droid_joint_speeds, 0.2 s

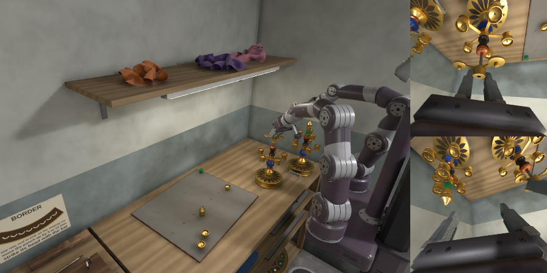R joints 15 -19 -6 122 1 46 -1, 372 -271 378, 59 -15 -79, 25 97 0, 94. L joints -42 9 3 99 -16 33 24, 448 -111 304, 54 -28 -79, 46 89 0, 27. Torso joints 600. Base. Camera -61 1011 843, 60 -67 -43, -74 -67 2

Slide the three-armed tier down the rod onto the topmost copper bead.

[0.00, 0.00, 0.00, 0.00, 0.00, 0.00, 0.00, 0.00, 0.01, 0.01, 0.03, 0.03, -0.02, -0.07, 0.02, 0.82, 0.000, 0.000, 0.000, 0.00]
